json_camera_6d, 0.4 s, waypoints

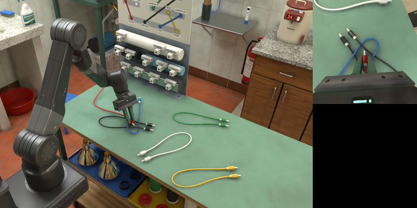R -128 80 1466, 24 92 31, -77 38 -52, 16. Base. Camera 979, 2 -80 -60
{"arm": {"position": [-0.128, 0.080, 1.466], "rotation": [0.596, 0.112, -0.795, -0.765, 0.378, -0.521], "gripper": 0.016}, "base": [0.000, 0.000, 0.000]}

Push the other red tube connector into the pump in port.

{"arm": {"position": [-0.157, 0.002, 1.477], "rotation": [0.741, 0.001, -0.672, -0.591, 0.476, -0.651], "gripper": 0.000}, "base": [0.000, 0.000, 0.000]}
